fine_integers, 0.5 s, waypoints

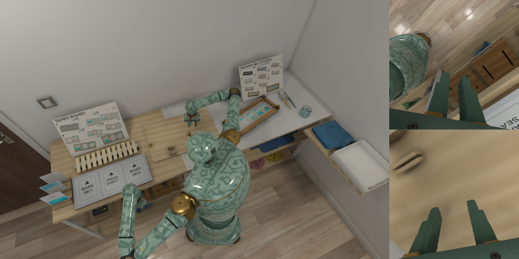R 421 -329 99, 0 0 -100, 81 59 0, 36. L 343 328 146, 0 0 -100, 100 2 0, 14. Base. Camera -119 449 1382, 32 -48 -82, -84 -54 -1
42109,-32928,9918,-14176,-28032,76,3640,34255,32817,14621,-21945,-22468,-71,1388,0,0,0

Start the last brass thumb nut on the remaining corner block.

41174,-30557,9918,-14064,-24786,-8795,3640,34274,32775,14648,-21948,-22465,-77,1388,-8,2,3
